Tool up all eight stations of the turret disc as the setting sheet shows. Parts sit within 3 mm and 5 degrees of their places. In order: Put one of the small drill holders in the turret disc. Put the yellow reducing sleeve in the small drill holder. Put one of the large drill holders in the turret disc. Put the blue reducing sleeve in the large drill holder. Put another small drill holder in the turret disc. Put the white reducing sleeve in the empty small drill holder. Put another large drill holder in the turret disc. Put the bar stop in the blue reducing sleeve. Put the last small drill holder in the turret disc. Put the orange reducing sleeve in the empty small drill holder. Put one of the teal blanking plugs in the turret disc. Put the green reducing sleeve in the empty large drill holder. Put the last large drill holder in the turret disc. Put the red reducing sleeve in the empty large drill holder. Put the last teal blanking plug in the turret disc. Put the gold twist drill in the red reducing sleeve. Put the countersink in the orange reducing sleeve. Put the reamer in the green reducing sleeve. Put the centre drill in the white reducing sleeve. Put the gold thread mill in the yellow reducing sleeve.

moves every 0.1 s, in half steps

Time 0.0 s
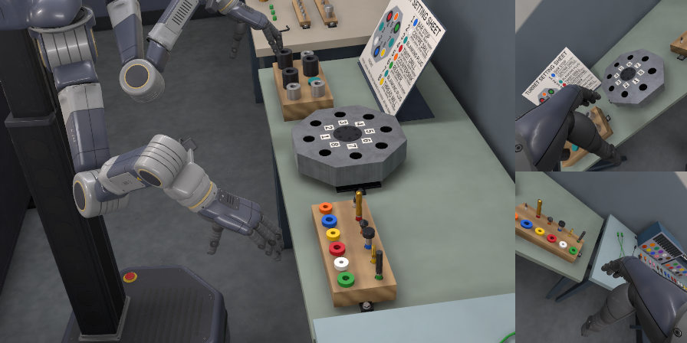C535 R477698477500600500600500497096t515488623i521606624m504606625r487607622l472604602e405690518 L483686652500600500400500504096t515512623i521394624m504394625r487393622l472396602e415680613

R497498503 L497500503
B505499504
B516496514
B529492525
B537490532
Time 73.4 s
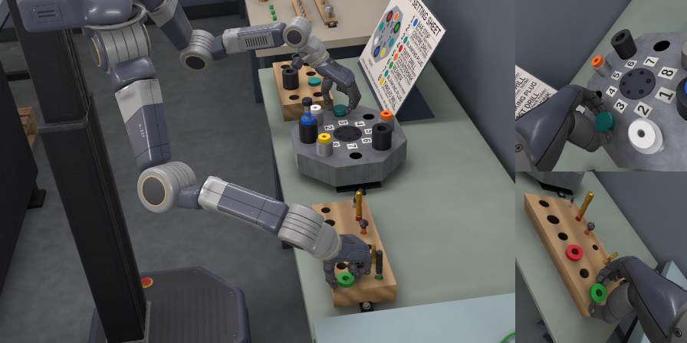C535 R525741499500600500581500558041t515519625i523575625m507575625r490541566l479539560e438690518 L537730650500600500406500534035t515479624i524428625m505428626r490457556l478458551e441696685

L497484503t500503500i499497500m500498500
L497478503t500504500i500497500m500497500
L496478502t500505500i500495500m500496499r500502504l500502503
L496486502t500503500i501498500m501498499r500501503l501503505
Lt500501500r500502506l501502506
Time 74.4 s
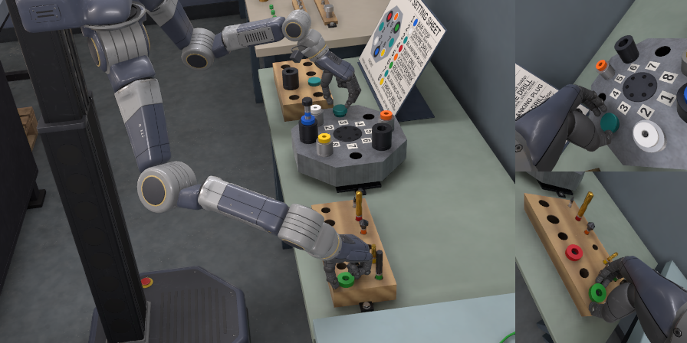C535 R525741499500600500581500558035t516522625i523571625m507571625r490541566l479539560e439690518 L537725650500600500406500533028t515475624i524432625m506432625r490460565l478461559e442695686

Rt500499500i500495500m500495500 L497502500t500489500i500512500m500511500
Ri500495500m500495500 L497504500t501497499i499502499m500502499
Ri500498500m499500500 Lt502485495i499508498m500507497r500500498l501500498
Rt500516497i499494499m499494498r500500499l500501499 L499504501t500497500i500502500m500502500r500500501l501500500
Rt502530491i498488496m499487495r500500497l500500497 L496514502t499501501r500500501
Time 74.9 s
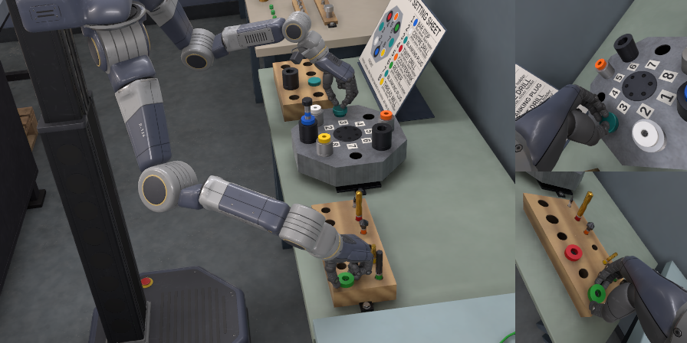C535 R525741499500600500581500558028t516524624i523568625m506567625r490541565l479539559e439690518 L537727650500600500406500534007t516463623i524441625m506441624r490460565l479461559e442695685

Rt504538485i498482494m499482492 L493524502t499503501m500500501
Ri498481493r500500497l501500497 L492532503t501486495i499507498m499508497r500500498l500500498
Rt503536485i498479493m500481492r500500497 L490542505r500500497
Rr500500497l501501498 L490542505t501488496r500500497l500500497
Rr500500497l500500498 L488540505t499511504i501494503m501494503r500500502l500500502
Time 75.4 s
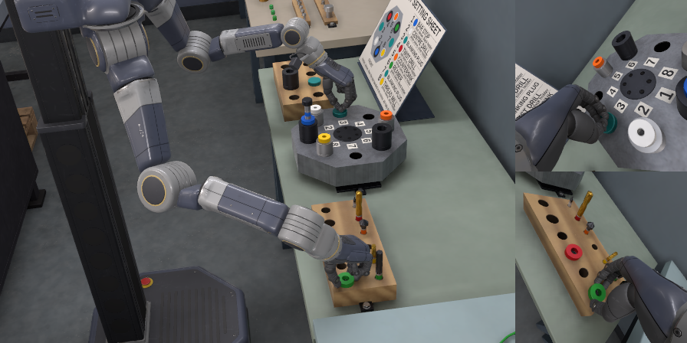C535 R525741499500600500581500558026t516526624i525567625m506567625r490541561l479540555e439690518 L537730650503600499406503533000t516455620i523447622m505447622r490460563l479461557e439697684

Li501492504r500500502l500500502
Ri496480493m500480491r500501497l500500498 L488540505t499513505i501491504m501494503r500500502
Lt499514505i502490504m501494503r500500501l500500501
Lt499516505i502489504m500494503
R503500503r499501498l500501499 L503502503500500500500t499518505i502488504m500493503
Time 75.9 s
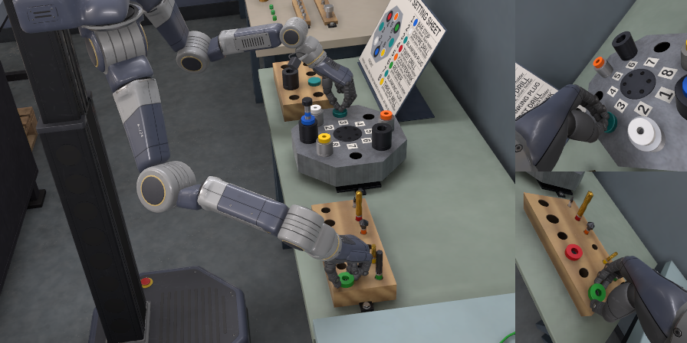C535 R525741499500600500581499558026t515526624i525567625m507567625r490541557l479540553e439690518 L536729650503600499406503534000t515457622i523445624m506443624r490460566l479461560e439697684

Lt499521505i502487504
R500500503 Lt500516503i501494501m500497501
Rt505536485r500501499l500501499 Lt499511501i499504498m500502499
Lt499509501i499506498m500503499
L492512503t499508501i499505499
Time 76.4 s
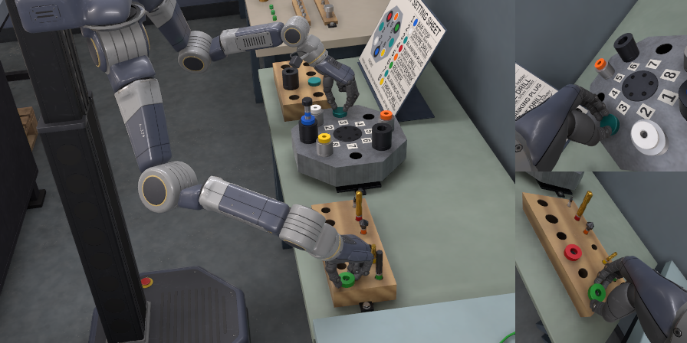C535 R525741499500600500581500558026t516526624i525567625m507567625r490543556l478541551e439690518 L537729650504600499406504534016t515470625i524439626m506440626r490460566l479461560e440697684

L492516503t499506501
L490522505t499505501i500501500
L490528505t499504501
L490532505
L490532505t499505501
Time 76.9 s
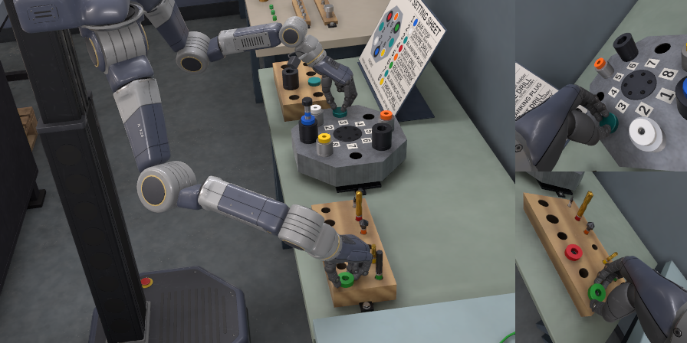C535 R525741499500600500581500558026t516526624i525567625m507567625r490543556l478541551e439690518 L536729650505600499406505533012t515467625i524441626m506440626r490460566l479461560e439697684

Lt499505501
hold
hold
R500480503 L496522502t499513501i500494500m500494500
R500458503 L497512500t499523500i500485500m500486500
R500428503 L493496505t500534499i500480500m500479500
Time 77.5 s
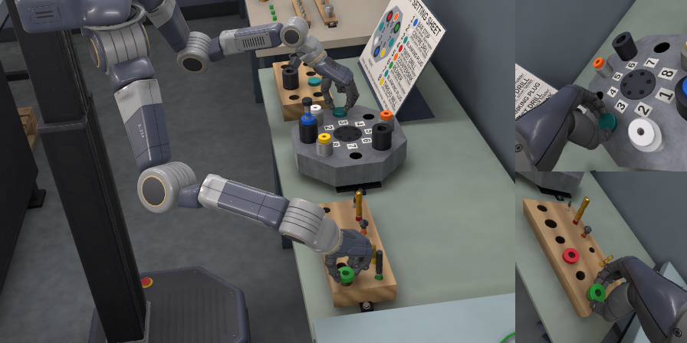C535 R525736499500600500581500558026t516526624i525567625m507567625r490543556l478541551e439690518 L536729650503600499406503534034t514480625i524431625m506432625r490460566l479461560e439697684

R501404508 L487478515t501525499i500483500
R505398528 L477462535t501504500i500491500m500489500
R510408549 L465460555500500500500t500493501m500497500
R519430573 L459472568
R524450588e516498509 L456482574t500496500m500501500
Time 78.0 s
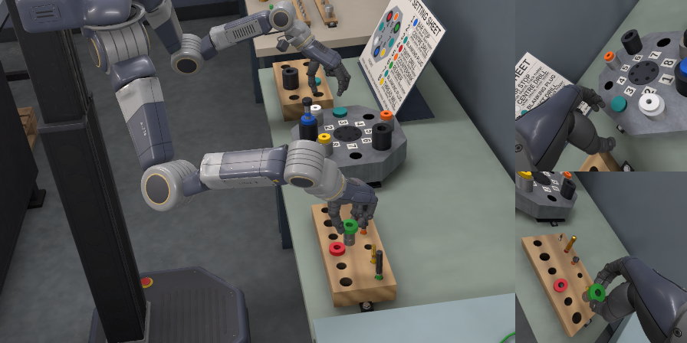C535 R529713511500600500581500558026t516526624i525567625m507567625r490543556l478541551e441688516 L529721663503600499406503533056t515489625i524418626m506418626r490460566l479461560e433699686

R527466599e518502513 L457490576500500503500
R528476602t505536485i496480493e521504519 L457494576
R528484602e524504521 L455496575500500503500
R528486602e527502521 L454496577500500503500
R528486602e531498522 L454498577
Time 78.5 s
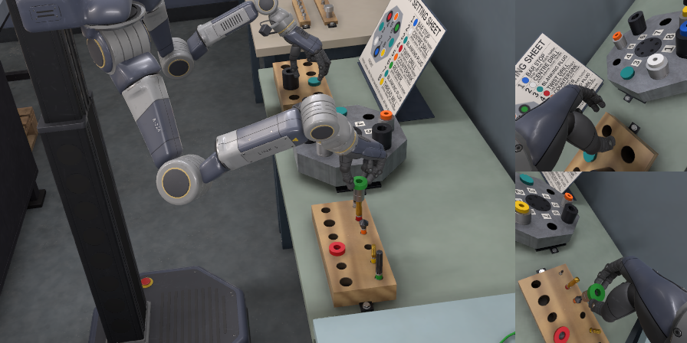C535 R537708539500600500581500558026t518525624i524567625m507566625r490543556l478541551e447689521 L517720684502600499406502533055t515488625i524418626m506418625r490460566l479461560e424701686

R528486602e534496522 L455498575500500503500
R528486602e538492523 L455502575
R528488602e543490524 L456508574501500501500
R528486602e544486526 L462518565
R528486602e547482528 L468526552500500503500
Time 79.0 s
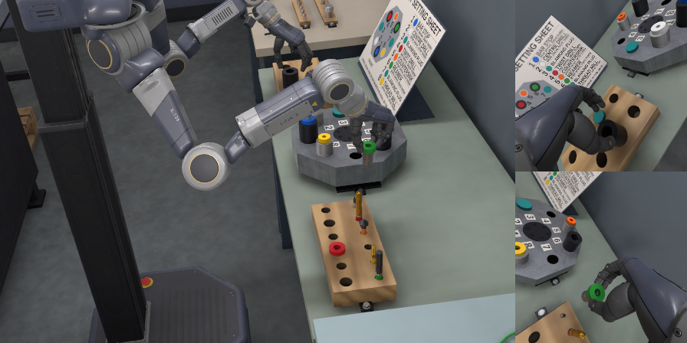C535 R546704567500600500581500558026t518525624i524567625m507566625r490543556l478541551e459686527 L506722704500600500406501533055t515488625i524418626m506418625r490460566l479461560e419702686

R529486600 L479536532
R527488599 L491542513
R527490599t501537485 L496538502
R529492600 L497528500
R527498599 L497516500
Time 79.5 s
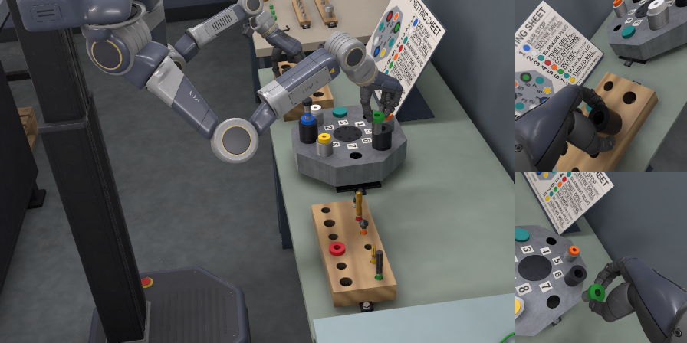C535 R555703595499600500581501558026t517525624i524567625m507566625r490543556l478541551e472680539 L504732707499600499406499534055t515488625i524418626m506418625r490460566l479461560e416703684

R523506592
R517516566
R509524538
R504516514 Li500501500
R499504501
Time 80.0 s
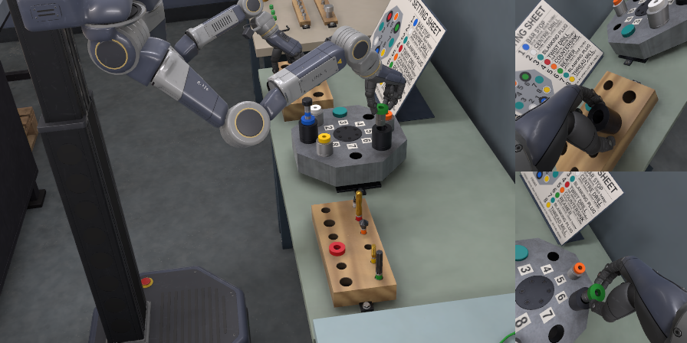C535 R559707608500600500581500558026t517525624i524567625m507566625r490543556l478541551e478677548 L504732707499600500406499533055t515488625i524418626m506418625r490460566l479461560e416703684

R497498497
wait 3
L499498499
hold
R497498495 L498498496
hold
